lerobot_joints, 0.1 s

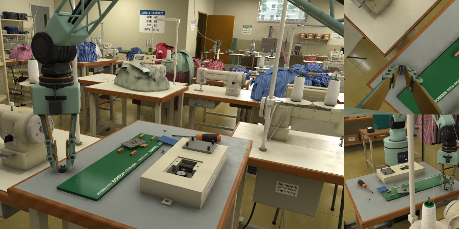R joints 5 54 79 0 48 47, 953 -86 26, 0 0 -100, -79 -61 0, 25. Torso joints 153. Base. Camera 377 505 417, 35 -90 -28, -93 -38 5
{"j1.pos": 5.3, "j2.pos": 53.8, "j3.pos": 78.6, "j4.pos": 0.0, "j5.pos": 47.8, "j6.pos": 47.2, "grip.pos": 14, "t1.pos": 152.6, "forward.pos": 0.0, "left.pos": 0.0, "turn_left.pos": 0.0}

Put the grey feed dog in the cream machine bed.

{"j1.pos": 5.3, "j2.pos": 53.6, "j3.pos": 79.1, "j4.pos": 0.0, "j5.pos": 47.0, "j6.pos": 47.1, "grip.pos": 0, "t1.pos": 152.6, "forward.pos": 0.0, "left.pos": 0.0, "turn_left.pos": 0.0}
